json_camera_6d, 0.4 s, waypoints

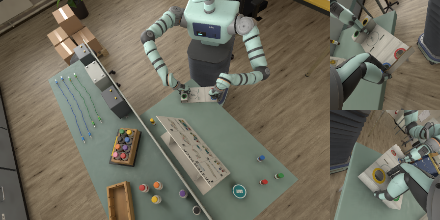R 136 -114 1248, 11 47 87, 99 -2 -11, 26, tips 13 12 104, 13 63 105, 5 38 53. L 343 -89 1196, 52 40 75, 85 -18 -49, 0, tips 13 -34 104, 14 -44 105, 5 -38 53. Base. Camera 1092, -19 -44 -88
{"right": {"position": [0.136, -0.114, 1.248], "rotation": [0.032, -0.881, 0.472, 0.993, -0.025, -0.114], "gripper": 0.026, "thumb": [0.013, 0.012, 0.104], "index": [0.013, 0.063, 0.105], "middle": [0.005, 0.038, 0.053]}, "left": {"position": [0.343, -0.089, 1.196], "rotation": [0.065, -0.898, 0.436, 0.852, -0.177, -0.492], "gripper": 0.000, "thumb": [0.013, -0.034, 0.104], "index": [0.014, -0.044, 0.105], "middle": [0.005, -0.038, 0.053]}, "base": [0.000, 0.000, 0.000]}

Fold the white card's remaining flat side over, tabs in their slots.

{"right": {"position": [0.136, -0.113, 1.251], "rotation": [0.030, -0.882, 0.469, 0.994, -0.021, -0.103], "gripper": 0.011, "thumb": [0.013, 0.033, 0.100], "index": [0.015, 0.044, 0.101], "middle": [0.005, 0.037, 0.053]}, "left": {"position": [0.337, -0.087, 1.200], "rotation": [0.068, -0.899, 0.433, 0.555, -0.326, -0.765], "gripper": 0.000, "thumb": [0.017, -0.063, 0.087], "index": [0.020, -0.016, 0.087], "middle": [0.005, -0.038, 0.052]}, "base": [0.000, 0.000, 0.000]}
